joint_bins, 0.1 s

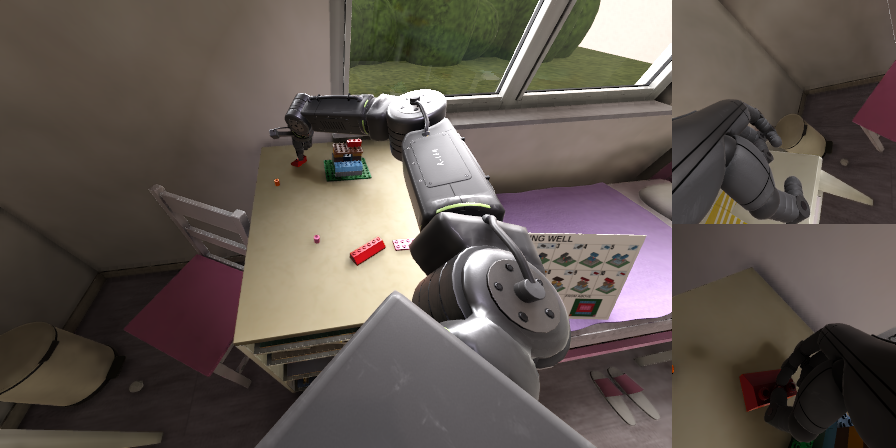R joints 103 51 -116 65 74 -54 55, 661 -443 892, 0 0 -100, 85 -53 0, 1, tips 15 27 91, 17 44 93, 6 37 57, -8 34 52, -17 33 47. L joints -46 101 56 112 78 -67 41, 502 377 987, 0 -1 -100, -100 -10 0, 22, tips 14 -16 90, 13 -63 92, 5 -37 63, -8 -34 55, -18 -33 50. Torso joints 625. Base. Head -45 48. Camera 109 -56 1294, 47 -48 -74, -71 -71 0

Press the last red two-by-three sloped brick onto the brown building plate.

134 126 124 123 128 114 142 0 128 128 128 128 128 128 128 128 127 128 128 127 128 128 126 128 128 128 128 128 128 128 71 128 128 128 128 128 128 128 128 128 128 128 128 128 128 128 128 128 128 128 128 128
